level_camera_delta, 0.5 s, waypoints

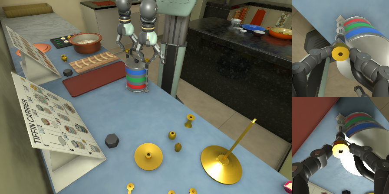R -103 373 840, 0 100 1, 100 0 -7, 22, tips 0 -20 145, 23 83 143, 0 19 146, -23 82 144. L 14 375 722, 0 100 0, -100 0 8, 22, tips 0 21 144, 23 -83 142, 0 -19 147, -23 -87 141. Base. Camera 1456, 1 67 75, 100 -2 0

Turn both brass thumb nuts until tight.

R499500499499397500506t500496500i500503498m500504500r500502500 L499500499500395500506t500504500i500495497m500497500r500498498 B500500500
